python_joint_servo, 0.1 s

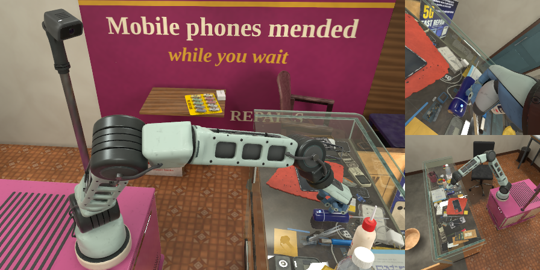R joints 52 35 67 91 -52 43 31, 964 -144 39, 0 -1 -100, 100 -3 0, 0, tips 18 37 68, 15 38 104, 5 37 63, -9 34 56, -19 33 50. Camera 683 -787 663, -8 84 -53, 100 9 -1
arm.servo_j([0.907, 0.606, 1.168, 1.593, -0.909, 0.743, 0.549])
arm.gripper.move(0.000)
arm.move_thumb(0.018, 0.037, 0.068)
arm.move_index(0.015, 0.038, 0.104)
arm.move_middle(0.005, 0.037, 0.063)
arm.move_ring(-0.009, 0.034, 0.056)
arm.move_little(-0.019, 0.033, 0.050)

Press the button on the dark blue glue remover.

arm.servo_j([0.906, 0.607, 1.169, 1.589, -0.907, 0.748, 0.546])
arm.move_thumb(0.018, 0.038, 0.068)
arm.move_index(0.014, 0.041, 0.105)
